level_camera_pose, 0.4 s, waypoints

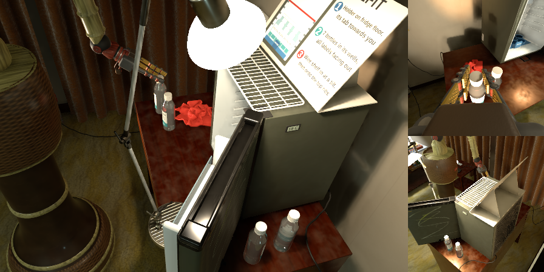R -156 794 1199, 86 51 -5, -6 0 -100, 31. Base. Camera 1780, 3 69 72, 100 -5 0
R461699550586551495494500400031 B500500500

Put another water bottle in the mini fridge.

R450693534587550500500500400020
